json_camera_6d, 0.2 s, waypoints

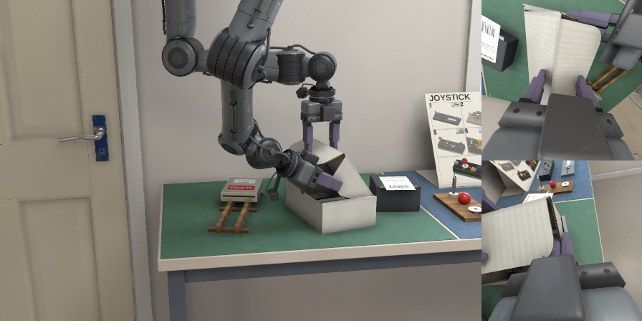R 233 58 1498, 86 35 36, 28 27 -92, 6. L 207 -33 1566, 2 96 26, -95 10 -29, 61. Base. Camera 584, -2 -96 -27
{"right": {"position": [0.233, 0.058, 1.498], "rotation": [0.426, -0.894, -0.137, 0.278, 0.274, -0.921], "gripper": 0.006}, "left": {"position": [0.207, -0.033, 1.566], "rotation": [0.305, 0.246, -0.920, -0.952, 0.100, -0.289], "gripper": 0.061}, "base": [0.000, 0.000, 0.000]}

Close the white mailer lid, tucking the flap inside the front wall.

{"right": {"position": [0.233, 0.057, 1.498], "rotation": [0.423, -0.896, -0.138, 0.278, 0.273, -0.921], "gripper": 0.020}, "left": {"position": [0.206, -0.031, 1.568], "rotation": [0.306, 0.248, -0.919, -0.952, 0.099, -0.291], "gripper": 0.060}, "base": [0.000, 0.000, 0.000]}
